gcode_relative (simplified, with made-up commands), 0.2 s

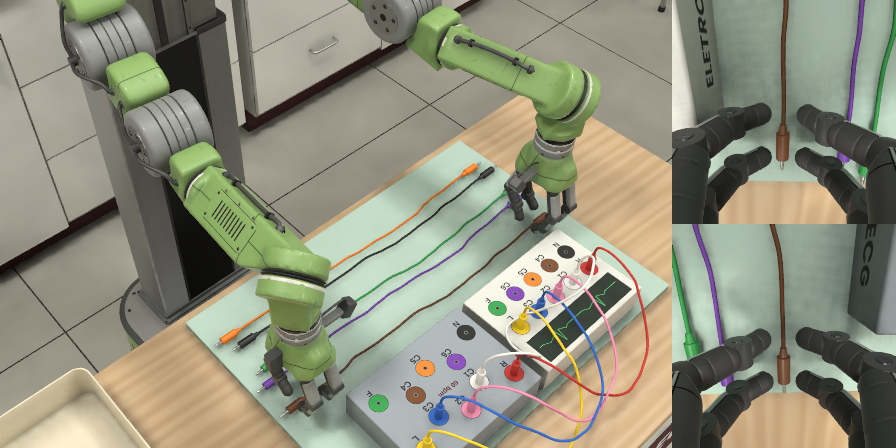R 629 -254 43, 0 2 -100, 100 -1 0, 17, tips 18 -16 146, 18 16 146, -18 16 147, -18 -16 147. L 633 237 43, 0 -2 -100, -100 1 0, 17, tips 18 16 146, 18 -17 147, -18 -17 146, -18 17 146. Base. Camera 1128 -628 1082, -50 44 -75, 67 75 -1

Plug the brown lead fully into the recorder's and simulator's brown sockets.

T1 G91 G1 X0.1 Y0.4 Z-9.4
T2 G91 G1 X0.5 Y0.9 Z-9.7 A0.0 B0.0 C0.0 S17.7
